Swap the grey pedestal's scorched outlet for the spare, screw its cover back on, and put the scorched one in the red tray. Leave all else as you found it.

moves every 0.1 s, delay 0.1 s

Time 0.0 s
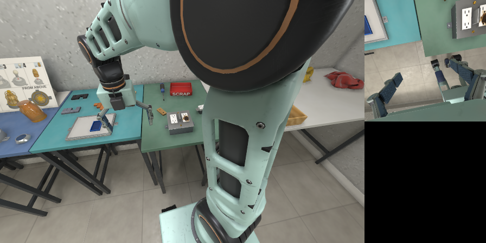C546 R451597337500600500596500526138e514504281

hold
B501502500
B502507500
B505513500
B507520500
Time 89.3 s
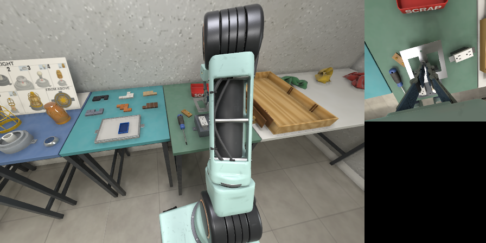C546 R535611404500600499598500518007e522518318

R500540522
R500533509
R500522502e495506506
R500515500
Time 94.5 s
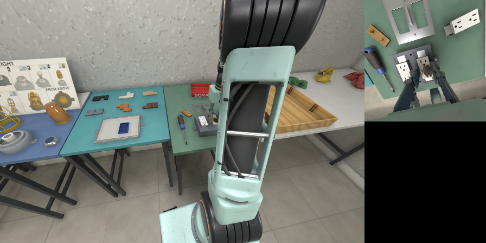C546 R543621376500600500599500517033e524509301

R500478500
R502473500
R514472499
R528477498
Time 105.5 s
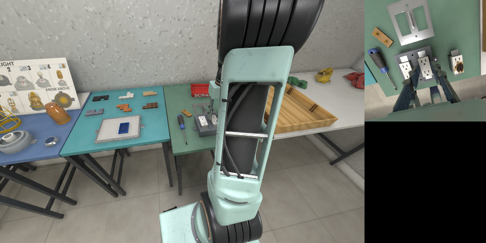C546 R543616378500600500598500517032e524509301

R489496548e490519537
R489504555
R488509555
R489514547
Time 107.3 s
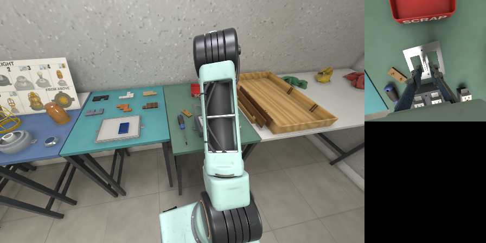C546 R534624413500600500598500518025e519529330

R500513500
R500510500
hold
R500502500
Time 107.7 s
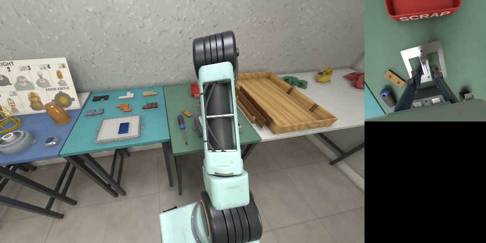C546 R534629413500600500598500518025e519530331

hold
R500500500500500500475
hold
hold
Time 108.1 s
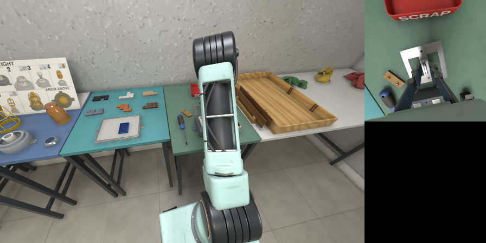C546 R534630413500600500598500518021e519530332

hold
hold
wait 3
R500494500
R500487499
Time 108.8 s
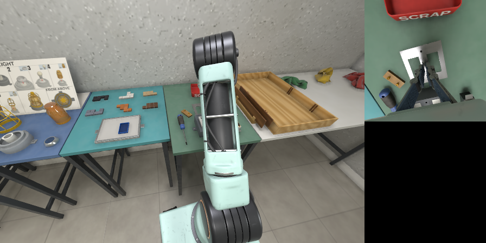C546 R534629413500600500598500518007e519530332

R500474497
R500464492
R500459479
R500461465
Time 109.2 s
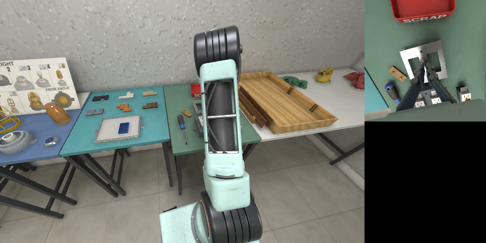C546 R534619411500600500598500518007e520526327

R500473453500501500500
R500487446
R499499449
R500506459
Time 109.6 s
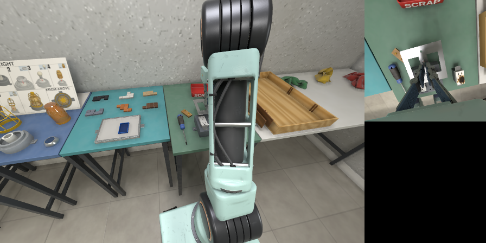C546 R535608392500600501598500517007e520513309

R500510473
R500509485
hold
R500501499
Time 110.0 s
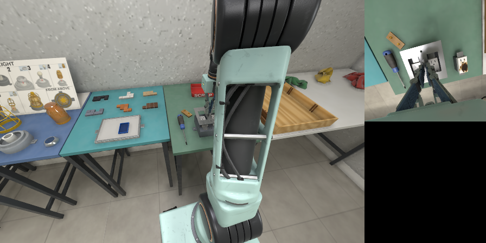C546 R535611380500600501598500517007e521508299

hold
hold
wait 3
R500501495
R501503490
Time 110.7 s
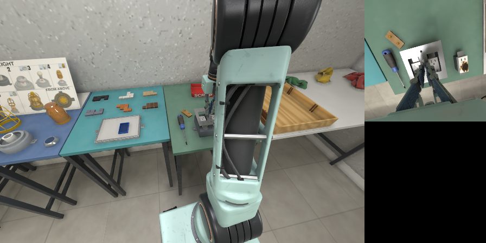C546 R535612379500600500598500517007e521508299

R502503488
R502504489
R501506494
R500508498
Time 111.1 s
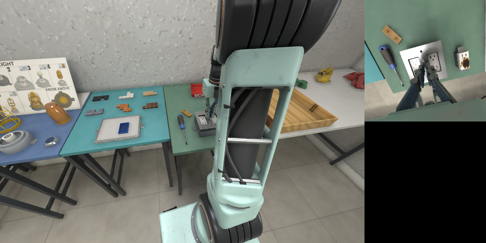C546 R535614374500600500598500517007e522507296

R500510500
R500509500
R500505500
hold
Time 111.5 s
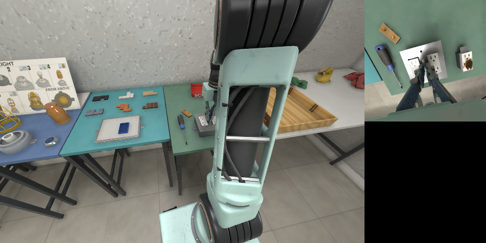C546 R535618374500600500598500517007e522508297

R500500500
hold
R500500500500500500517
hold
hold
